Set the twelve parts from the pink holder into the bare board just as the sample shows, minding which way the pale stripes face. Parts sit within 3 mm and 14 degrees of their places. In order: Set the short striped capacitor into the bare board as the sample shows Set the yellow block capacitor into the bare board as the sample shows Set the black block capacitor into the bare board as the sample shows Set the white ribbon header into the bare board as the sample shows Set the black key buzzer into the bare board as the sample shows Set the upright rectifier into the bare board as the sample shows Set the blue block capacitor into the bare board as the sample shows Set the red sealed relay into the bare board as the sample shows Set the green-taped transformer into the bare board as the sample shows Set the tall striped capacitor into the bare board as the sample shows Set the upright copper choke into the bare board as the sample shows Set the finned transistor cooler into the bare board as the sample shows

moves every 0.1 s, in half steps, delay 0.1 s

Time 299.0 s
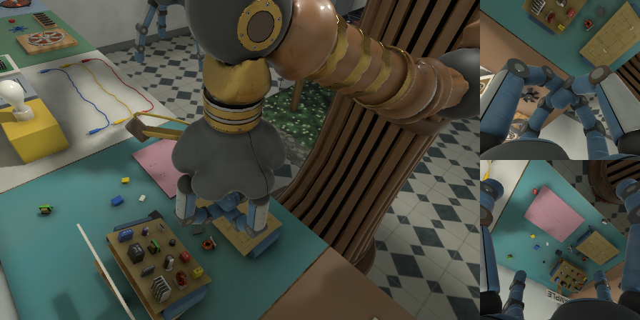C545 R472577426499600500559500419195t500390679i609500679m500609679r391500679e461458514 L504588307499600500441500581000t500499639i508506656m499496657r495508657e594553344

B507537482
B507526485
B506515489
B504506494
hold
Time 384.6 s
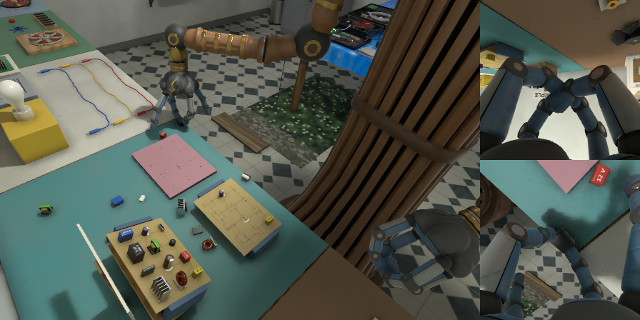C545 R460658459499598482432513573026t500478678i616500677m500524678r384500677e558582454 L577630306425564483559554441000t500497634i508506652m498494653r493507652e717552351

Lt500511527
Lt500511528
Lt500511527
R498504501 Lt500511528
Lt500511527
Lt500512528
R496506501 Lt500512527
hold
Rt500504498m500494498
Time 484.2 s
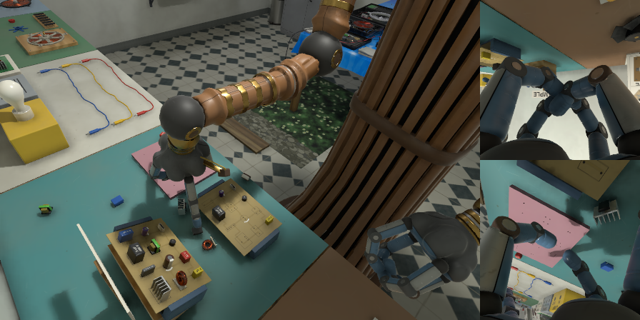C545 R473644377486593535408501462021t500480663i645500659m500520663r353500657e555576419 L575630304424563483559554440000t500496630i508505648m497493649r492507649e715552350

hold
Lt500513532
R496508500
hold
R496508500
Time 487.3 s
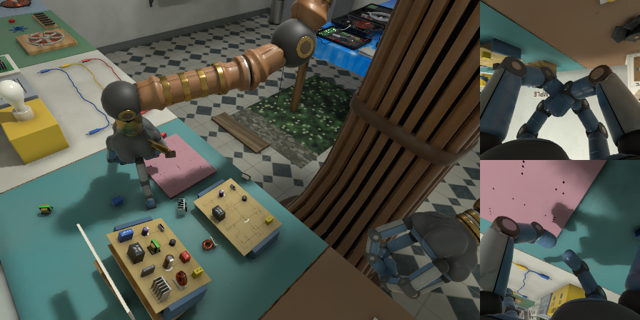C545 R438651396487594533408500462021t500480663i646500656m500520663r353500657e535569414 L575630304424563483559554440000t500496629i509505647m497493649r492507648e715552349

R459510533i512500487e514512514
R458510529i507500491
R458508529i496500504
R458508529i496500504
R458506529i497500503
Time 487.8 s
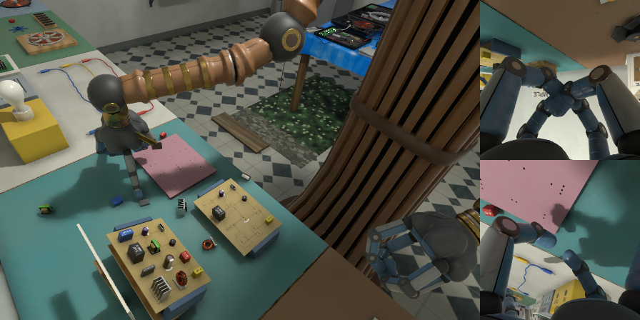C545 R427651405486593534408500462021t500480663i651500653m500520663r353500657e528565413 L575630304424563483559554440000t500496629i509505647m497493649r492507648e715552350

R460508529
R464508523
R472510517i502500498
R482508509 Lt500513533
R490506502
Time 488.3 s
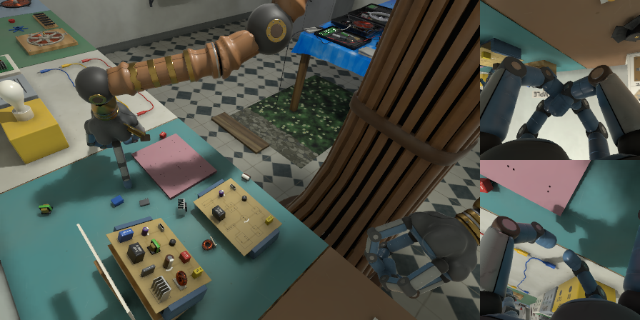C545 R419651413486593534408500462021t500480663i645500658m500520663r353500657e520562414 L575630304424563483559554440000t500496630i509505647m497493649r492507648e715552350

R493500498
R495492498
R495478498
R495470498
R496484500 Lr494491376
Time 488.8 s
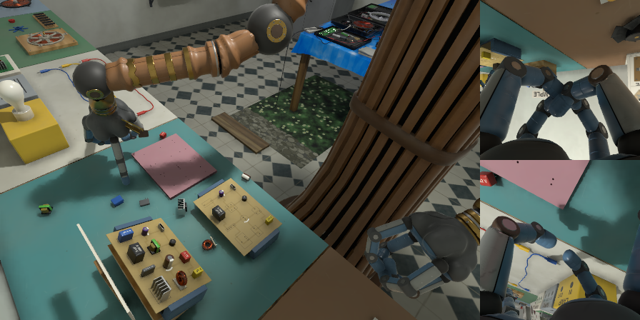C545 R418647413485593534408499462021t500480663i645500659m500520663r353500657e521563414 L575630304424563483559554440000t500496629i509505647m497493648r492507647e715552350

R496502500 Lt500512534
Lt500512533r494491377
hold
R497508497 Lt500512534
R511508485497502499500 Lt500512533
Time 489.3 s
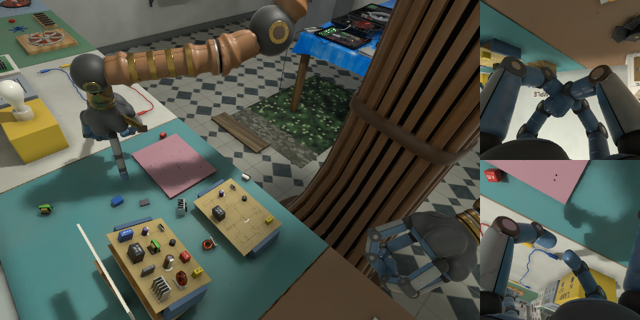C545 R418644413485593534408500462021t500480663i645500659m500520663r353500657e522563414 L575630304424563483559554440000t500496628i509505647m497492648r492507647e715552350

R527506470494502496500
R540506459492500497500 Lt500512534
R546508452490500495500 Lt500512533
R545512457491500495500
R535514463494500496500 Lt500512533
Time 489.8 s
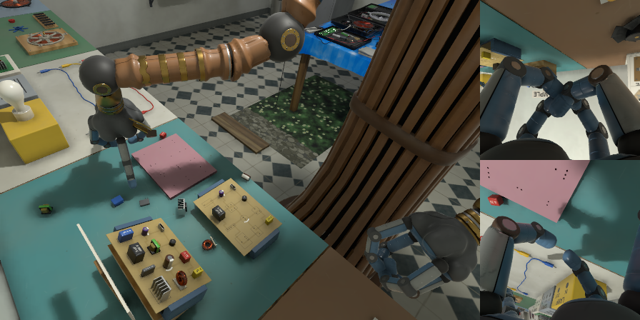C545 R428644404488595529407499462021t500480663i645500659m500520663r353500657e529567414 L575630304424563483559554440000t500496629i509505647m497492648r492507647e715552350

R519526477496500495500
R505532490 Lt500513533
R497524497497502499500 Lt500513534
R495512498
hold
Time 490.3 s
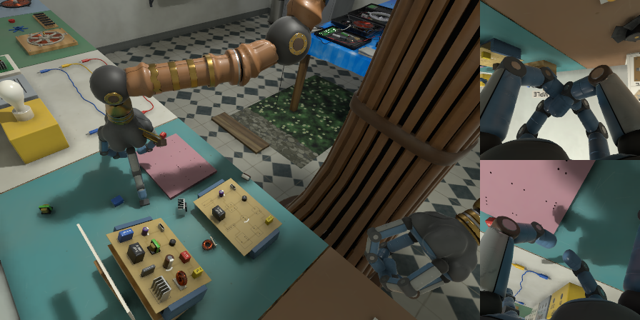C545 R434648399490596525407500462021t500480663i645500659m500520663r353500657e533568414 L575630304424563483559554440000t500496629i509505647m497492648r492507647e715552349

hold
R496524500502500499500
R496540500
R496538500
R494528500 Lt500512535
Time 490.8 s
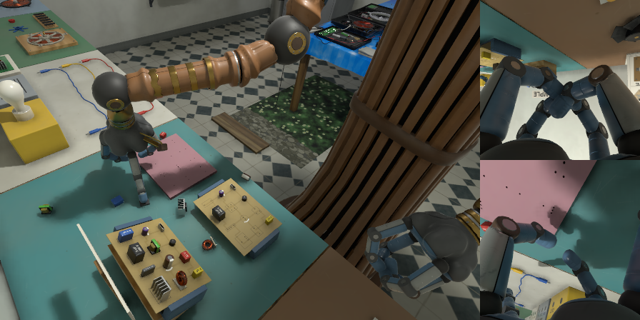C545 R434653399490596526407500462021t500480663i645500659m500520663r353500657e532568414 L575630304424563483559554440000t500496627i509505645m497492647r492507646e715552350

R494520500i502499498 Lm503498380r497492380
R494518502i502500498
R483516511
R470516522
R464514529i501501499
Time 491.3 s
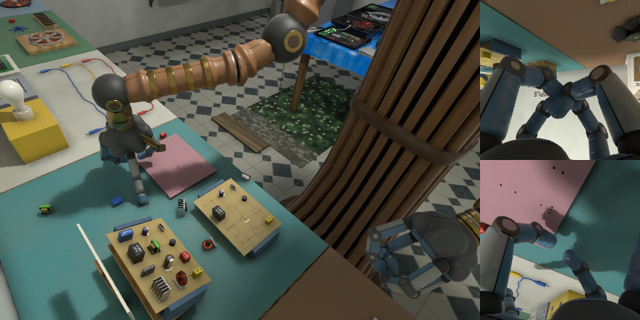C545 R432655400490597524408500462021t500480663i648500656m500520663r353500657e530567414 L575630304424563483559554440000t500496627i509505645m497492647r492506646e715552350

R466512533i501501499
R466510533505500502500
R465510531e518514512
R464512529
R463510527i498500501
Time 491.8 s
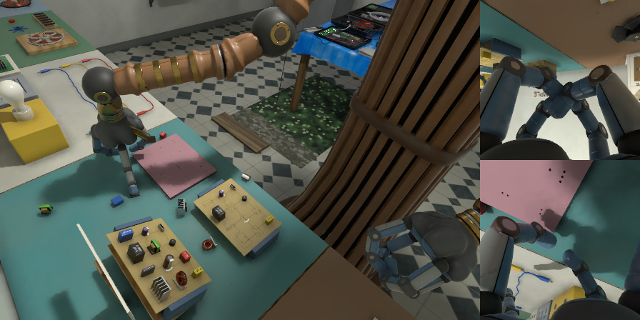C545 R423655408490597524408500462021t500480663i650500653m500520663r353500657e523564415 L575630304424563483559554440000t500496627i509505645m497491647r492506646e715552350

R469512525
R477512518i497500502 Lt500513535
R485512510
R491510504i497500502
R494504500i497500502
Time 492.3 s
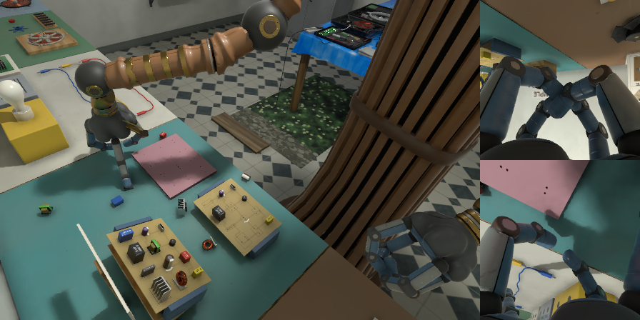C545 R418655413490597524408500462021t500480663i648500656m500520663r353500657e518561416 L575630304424563483559554440000t500495628i509505645m498492647r492506646e715552350

R496496500i497500501 Lt500514535r496492380
R496482500i502500497
R497472497i505501494 Lt500512537m503497379r494492379
R494482496i505500496 Li501494383m503502380r497492381
R495498498i505500496 Lt500513537i499494385m503498380
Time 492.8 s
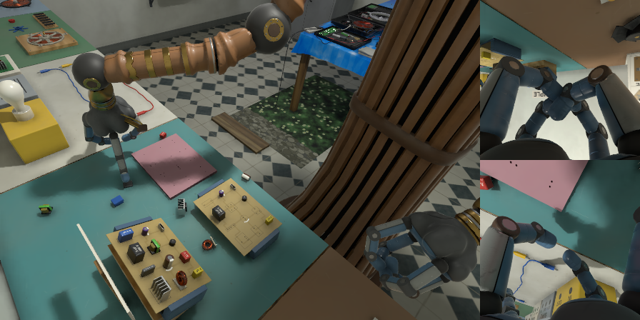C545 R418648413489596525408500462021t500480663i642500661m500520663r353500657e520563416 L575630304424563483559554440000t500496624i509504643m498490645r492505643e715552349

Ri505500496 Lt500513538i502495384m503501382r494493381
Ri502500498 Li501495384m503497381r495493381
R496510495t500498500m500503500 Li499495387m503500383r497493383
R506508472494502496500t500492500i501500499m500508500 Li496495388m502501384r500493384
R517508444487502494500 Lm501504387
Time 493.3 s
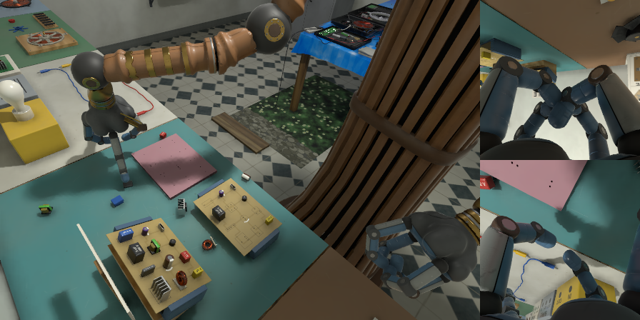C545 R419648412490596525408500462024t500478663i644500660m500522663r353500657e520563416 L575630304424563483559554440000t500498610i511501630m500488635r491504631e715552350

R527508416480502493500i503500497 Li497498402
R532510401477502490500 Li500499407m500504395r499494398
R530518407479502489500 Li502499410m500502399r497494403
R527526421481502490500 Li505502415m500501399r495493401
R519530439484500493500e543520496 Lm500501400r494494402
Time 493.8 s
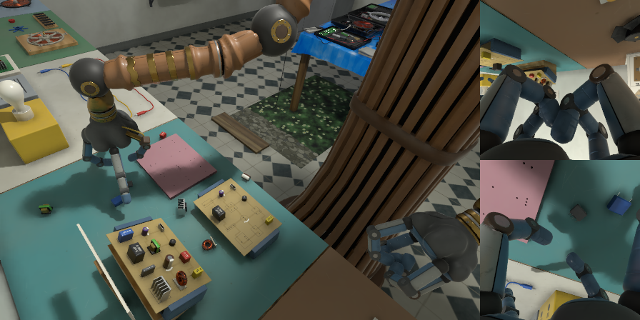C545 R428650389497600508407500463037t500472663i644500660m500528663r353500657e523562411 L575630304424563483559554440000t500504597i506497612m501488627r491504621e715552350

R509528458488500496500 Li504502416m500499398r499494402
R502520478492502497500 Lr497494404
Li503502417m500504399r495494402
Li501502414m500502400r494494403
Li500502415m500501400r499494402
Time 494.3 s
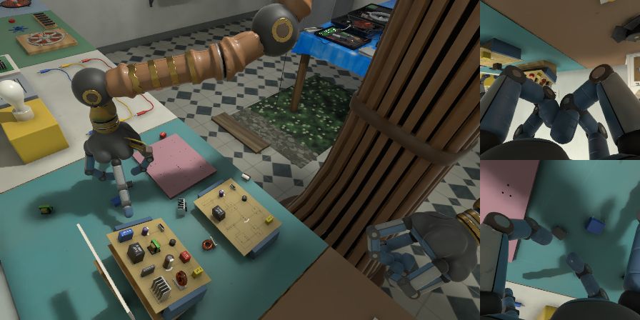C545 R431653381500600500407500464037t500472663i643500660m500528663r353500657e523561408 L575630304424563483559554440000t500504597i506497612m501488627r491504621e715552350

R493512498 Li500502416m500500398r497494404
R493534498 Li503503415m500499398r495494402
R494554500500498500500 Lt500506566i504503416m500504398r494494402
R494558500 Li503503417m500502400r499494402
R493548498 Li501503414r497494404
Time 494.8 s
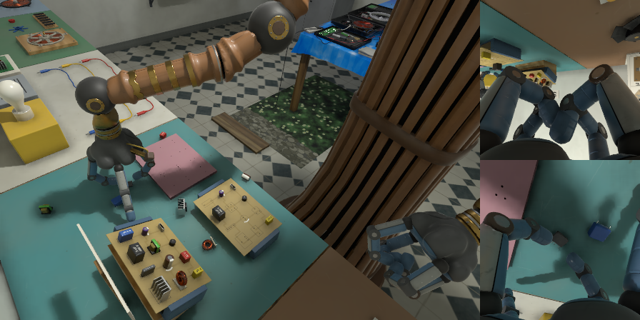C545 R431659381500600500407500463037t500472663i643500660m500528663r353500657e521560409 L575630304424563483559554440000t500502597i506496612m501487627r491504621e715552350

R493530498 Li500504415m500500398r495494402
R493516498 Li505502414m500499398r494494402
Li504503416m500505398r499494402
Li502503417m500502400r497494404
Li501503414r495494402
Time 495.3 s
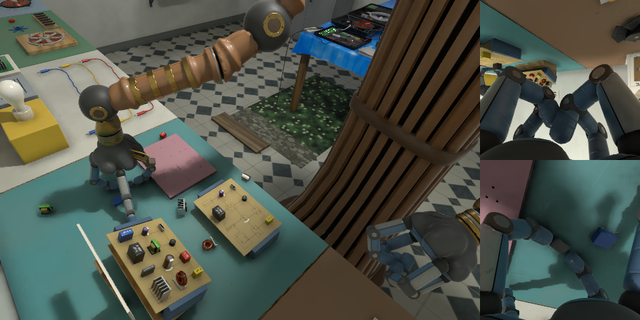C545 R431663381500600500407500463037t500472663i643500660m500528663r353500657e519559410 L575630304424563483559554440000t500502597i506496612m501487627r491504621e715552350

Li500503416m500500398r494494402
R495510498 Li501503414r499494402
Li503503416m500505398r497494404
Li502503417m500503399r495494402
Li504504416m500502399r494494402
Li505502414m500501398r499494402
Li504502415m500500398r497494404
Rt500505500i503500497m500495500 Li502503417m500505398r495494402
Lt500506565i501503414m500504398r494494402
Rt500505500m500494500 Li500503416m500502400r499494402
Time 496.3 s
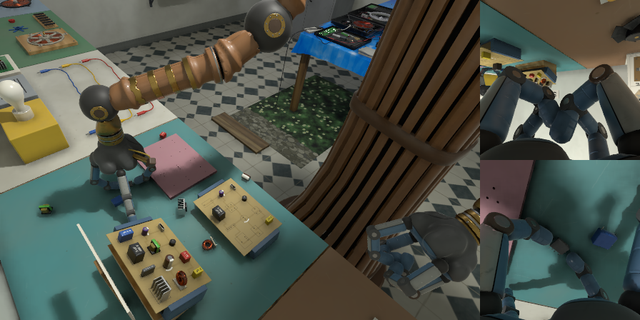C545 R431663381500600500407500463035t500473663i643500660m500527663r353500657e519559410 L575630304424563483559554440000t500502597i506496612m501487627r491504622e715552350

Rt500505500i503500497m500494500 Li504503415m500501400r497494403
Rt500505500m500494500 Li503502416m500500398r495494402
Rt500505500m500494500 Li504502414m500499398r494494402
Rt500501499i503500497m500497498r501500501 Li504503416m500504398r499494402
Rt500503497i501500499m500495495r505500504 Li502503417m500502400r497494404
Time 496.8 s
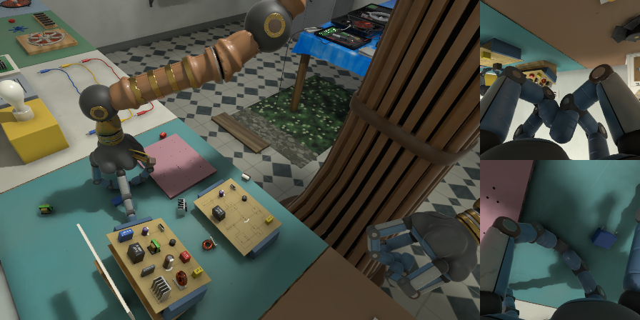C545 R431663381500600500407500463020t500480664i642500661m500520665r353500657e519559410 L575630304424563483559554440000t500503597i506496612m501487627r491504621e715552350

Ri499500501r507500506 Li501503414r495494402
Rt500504498i498500502m500494497r508500506 Li500503416m500500398r494494402
Ri497500502m500493497r508500506 Li504503415m500499398r499494402
Rt500505497i495500504m500493496r508500506 Li503502416m500505398r497494404
Rt500506496i494500504m500492495r508500505 Li501503414m500502399r495494402
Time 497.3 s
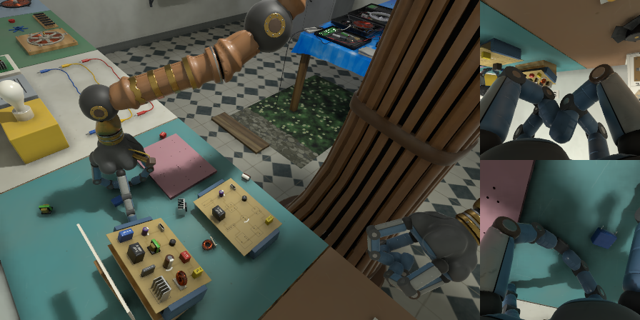C545 R431663381500600500407500463019t500480663i639500664m500519663r363500664e519559410 L575630304424563483559554440000t500502598i506496612m501487627r491504622e715552350

R493508498i492500505m500491495r508500505 Li500504416m500502400r494494402
R495500498i494500504r508500505 Li505502414m500500398r499494402
R499490509500494500500i492500505r508500505 Li504504416r497494404
R505482528500480500500i492500505m500491494r508500505 Li501504414m500505398r495494402
R516478552498462501500i493500504r509500504 Li501503414m500503400r494494402
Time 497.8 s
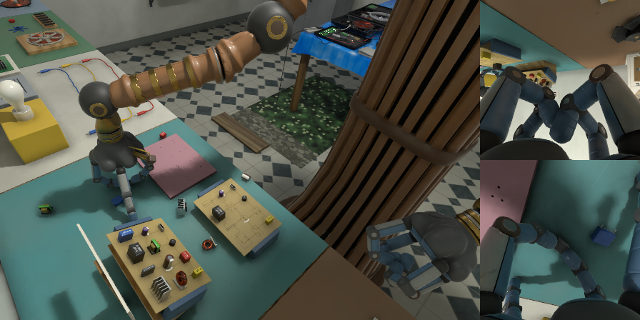C545 R432661382499600500408499461019t500480663i629500670m500519664r374500672e521561410 L575630304424563483559554440000t500502597i506496612m501487627r491504621e715552350

R525478576498444501500i495500503r507500504 Li502503417m500502399r499494402
R531482591499434503500 Li503503416m500501398r497494403
R532488597499430503500i497500501r503500501 Li504503415m500500398r495494402
R532494599499428503500 Li503503416m500505398r494494402
R532498599500428504500 Li501503414m500504398r499494402
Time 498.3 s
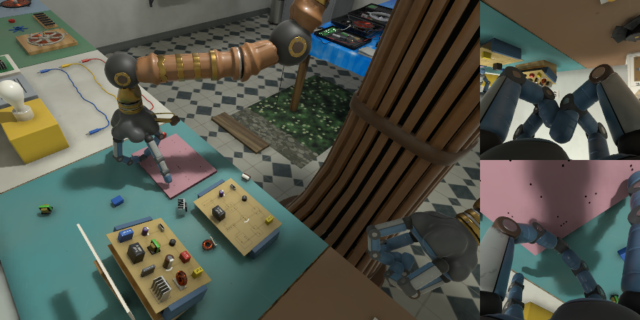C545 R440653403497600498440497420019t500480663i621500675m500519664r384500677e538574426 L575630304424563483559555440000t500503597i506496612m501487627r491504621e715552349

R533502601500428504500i496500501 Li500504416m500502400r497494404
R535506600500430504500 Li505502414m500501400r495494402
R535512600500430504500 Li504504416m500500398r494494402
R534516598502430506500 Li501504414m500499398r499494402
R532520597503432507500 Li501503414m500505398r497494404
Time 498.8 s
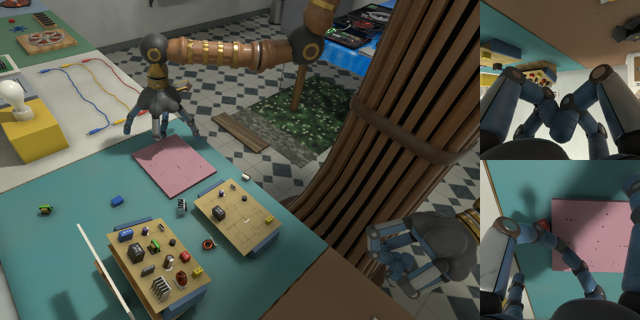C545 R450653431494600495506495400019t500480663i616500677m500519664r385500677e553581445 L575630304424563483559554440000t500502598i506496612m501487627r491504621e715552349

R530524593503434507500 Li502503417m500502400r495494402
R528528583502442506500 Li503503416r494494402
R523530570502452506500 Li502503417m500500398r499494402
R515530550501468504500 Li504504416m500499398r497494404
R506532526503484501500 Li505502415m500505398r495494402
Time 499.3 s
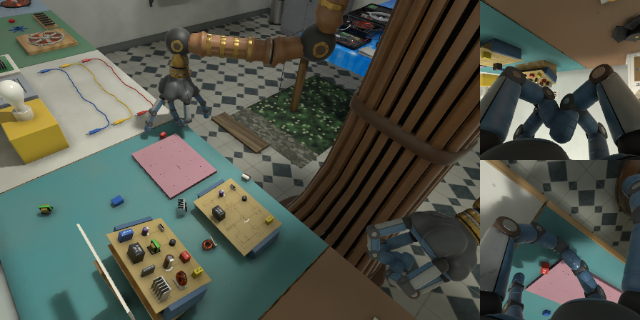C545 R459658455491599492561499421019t500480663i616500677m500519664r385500677e564583456 L575630304424563483559554440000t500503597i506496612m501487627r491504621e715552349

R500528511503494501500 Li504503415m500503400r494494402
Li502503417m500502400r499494402
Li501504414m500500398r497494404
Li503504414r495494402
Li501503414m500505398r494494402
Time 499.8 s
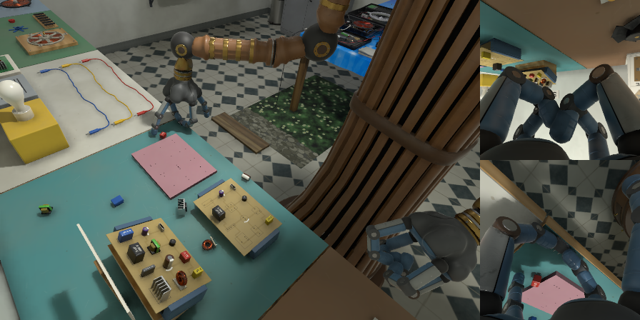C545 R460662458491599492567501426019t500480663i616500677m500519663r385500677e565583457 L575630304424563483559554440000t500503597i506496612m501487627r491504621e715552349

R496506501500500500500t500503498m500495497 Li502503417m500503400r499494402
Rt500499500m500499500 Li504503415m500502400r497494404
Rm500501500 Li501503414m500500398r495494402
Rt500498500m500502500 Lr494494402
Rt500497500m500504500 Li500503416m500505398r499494402
Rt500495500i510500495m500507500r490500495 Li504504416m500504398r497494404
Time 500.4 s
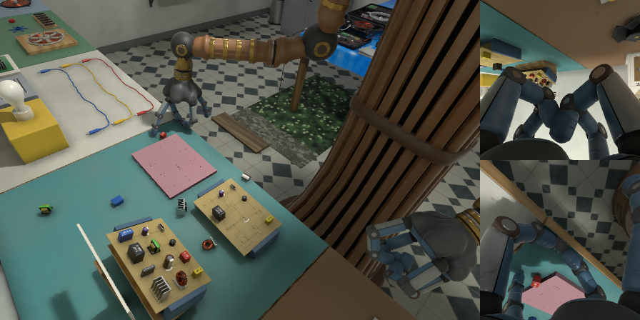C545 R460662458491599492567500426021t500479663i616500677m500519663r385500677e565583457 L575630304424563483559554440000t500502598i506496612m501487627r491504621e715552349

Rt500493500i520500489m500509500r480500489 Li500503416m500502399r495494402
Li505503415m500501400r494494402
Ri514500491r485500490 Li504503415m500500398r499494402
Ri511500492r489500492 Li504504416m500499398r497494404
R496488501i510500492r491500493 Li502503417m500504398r495494402
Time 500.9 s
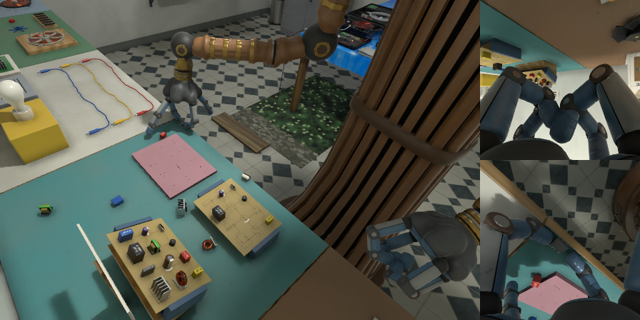C545 R460662458491599492567501426038t500471663i635500666m500529663r365500666e565583457 L575630304424563483559554440000t500503598i506496612m501487627r491504621e715552349

R496462501499502498500r493500495 Li500503416m500502400r494494402
R498454501497518497500 Li501504414r499494402
R498464501496546495500 Li503503416m500500398r497494404
R499480503495564493500 Li504503415m500499398r495494402
R498492501493570494500 Li502503417m500505398r494494402
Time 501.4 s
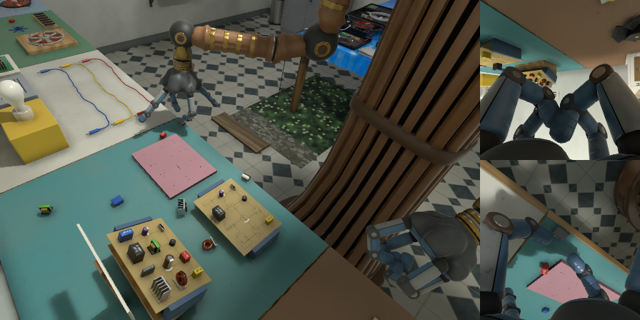C545 R460653459491599492554498416039t500471663i645500658m500529663r354500658e566583458 L575630304424563483559554440000t500502598i506496612m501487627r491504621e715552349

R498502501493572494500i501500500 Li504503415m500502400r499494402
R499504503494574491500 Li501503414r497494404
R499502503494572491500 Li501503415m500500398r495494402
R499502503493572494500 Li500503417r494494402
R499502503493572494500 Li504504416m500505398r499494402
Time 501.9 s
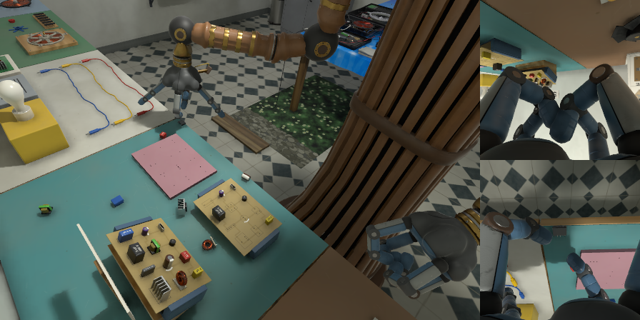C545 R461651459492599492486491401039t500471663i646500657m500529663r354500658e566583458 L575630304424563483559554440000t500502598i506496612m501487627r491504621e715552349

R499502503495572493500 Li502503417m500503400r497494404
R498502501495572493500 Li501504415m500502400r495494402
R498502501495572493500 Li503504414m500501398r494494402
R499502503495572493500 Li501503415m500500398r499494402
R499502503495572493500 Li502503417m500505398r497494404
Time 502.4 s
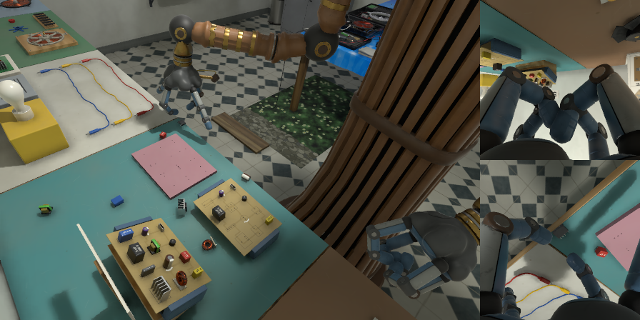C545 R461651459492599493425489435039t500471663i646500657m500529663r354500658e566583457 L575630304424563483559554440000t500503598i506496612m501487627r491504621e715552349

R499502503496572495500 Li504503415m500504398r495494402
R499502503496572495500 Li501503414m500502400r494494402
R499502503493572494500 Lm500501400r499494402
R499502503493572494500 Li500503417m500500398r497494404
R499502503495572493500 Li504504416m500499398r495494402
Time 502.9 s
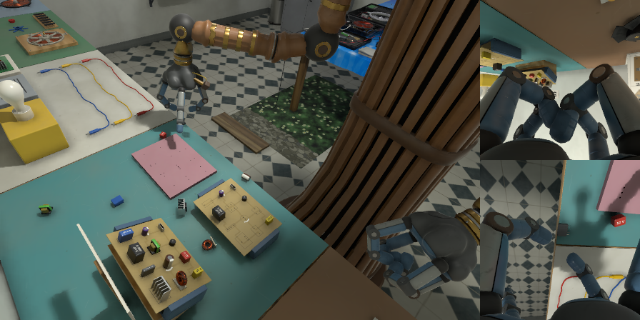C545 R462650460493599493400493500039t500471663i646500657m500529663r354500658e566583457 L575630304424563483559554440000t500503598i506496612m501487627r491504621e715552349

R501502502496572495500 Li500503416m500504398r494494402
R501504504493570498500 Li501503414m500502400r499494402
R503510503486566503500e557500536 Li500504416r497494404
R503514503477552511500 Li505502415m500500398r495494402
R507520506472528522500 Li504504416m500499398r494494402
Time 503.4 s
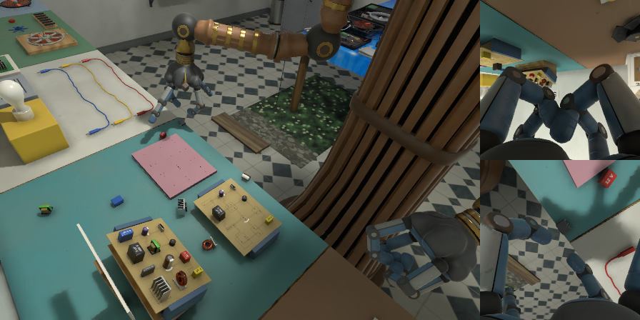C545 R462650461490599491423498564039t500471663i646500657m500529663r354500658e569583459 L575630304424563483559554440000t500503598i506496612m501487627r491504621e715552349

R509524507469510529500 Li502503417m500505398r499494402
R509524505468502534500 Li500503416m500502400r497494404
R509524507470500533500 Li501504415r495494402
R509524505470500533500r500500499 Li501503414m500500398r494494402
R507522506472500532500 Li503504416r499494402
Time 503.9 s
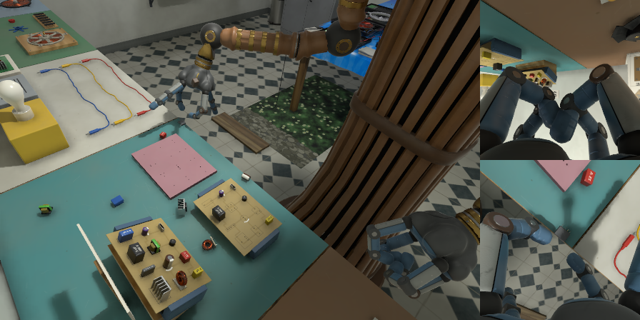C545 R464654461465588467433501574039t500471663i646500657m500529663r354500658e587582468 L575630304424563483559554440000t500503598i506496612m501487627r491504621e715552349

R505520507477500528500r499500499 Li500503417m500505398r497494404
R504518505481500523500 Li501503414m500503400r495494402
R503516503486500518500 Li500504416m500502400r494494402
R503512503492500512500 Li505502415m500500398r499494402
Li500504415r497494404
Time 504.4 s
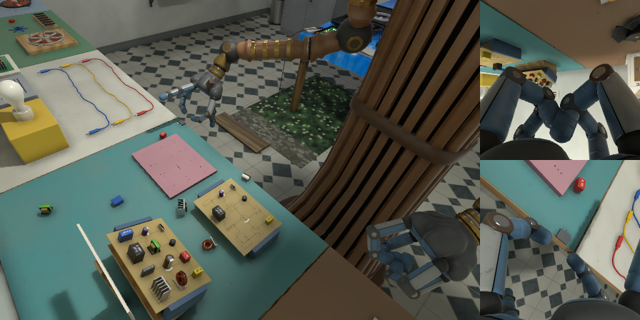C545 R465658461446569451433500574039t500471663i646500657m500529663r354500657e595580470 L575630304424563483559554440000t500503598i506496612m501487627r491504621e714552349

Li503503417m500505398r495494402
Li504504416m500504398r494494402
Li505503415m500502400r499494402
Li504503416m500501400r497494404
Li502503417m500500398r495494402
Li501504415m500499398r494494402
Li503504415m500504398r499494402
Li503503417m500502400r497494404
Li505503415r495494402
Li501504415m500500398r494494402
R497504499498500501500 Li504503418m500499398r499494402
R497506499491500510500 Li501503415m500505398r497494404
R498510501484500519500 Li500503417m500502400r495494402
